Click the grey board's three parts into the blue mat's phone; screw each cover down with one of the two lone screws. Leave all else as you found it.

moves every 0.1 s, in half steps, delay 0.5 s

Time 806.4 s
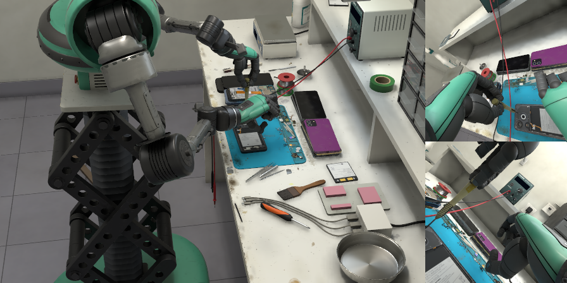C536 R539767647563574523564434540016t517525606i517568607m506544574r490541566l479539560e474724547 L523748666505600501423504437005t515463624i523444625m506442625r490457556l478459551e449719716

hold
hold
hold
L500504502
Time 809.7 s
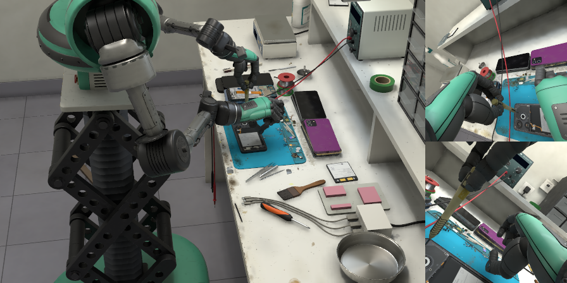C536 R541771649558579520575438526016t517525606i517568607m506544574r490541566l479539560e473725552 L523751667505600501423504437005t515464624i523445625m506442625r490457556l478459551e448719717

L500500502502562500500
L498500502502584500500t500489496
L498502502500596500500
L498502502500598500500i499505498
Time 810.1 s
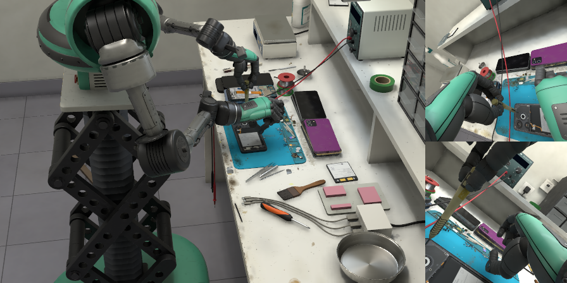C536 R541771649558579520575438526016t517525606i517568607m506544574r490541566l479539560e473725552 L523751667505600500420505440005t515464624i523445625m506442625r490457556l478459551e447718718

L498500502500600500500
R502500500 L498500502498600502500
L500502504498600502500
L502502506498598500500
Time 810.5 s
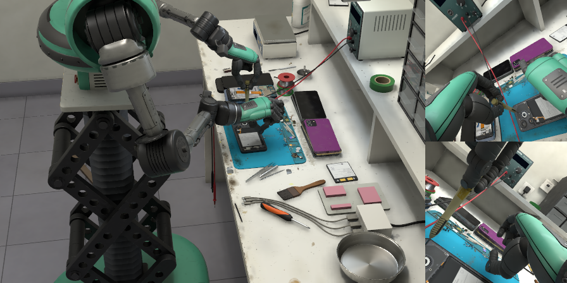C536 R541771649558579520575438526016t517525606i517568607m506544574r490541566l479539560e473725552 L523751667505600499400505492005t515463624i523445625m506442625r490457556l478459551e443705734

L504502506498598500500
L504502502500598500500
L504502500500600500500
L502502498498600502500
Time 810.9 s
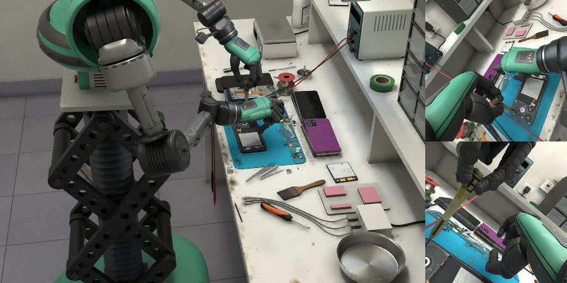C536 R541771649558579520575438526016t517525606i517568607m506544574r490541566l479539560e473725553 L522751667502600496421504561005t515463624i523445624m506442625r490457556l478459551e445687744

L502502498498600502500
L502502498500602502500
L502504498502602502500
L502504498502600502500
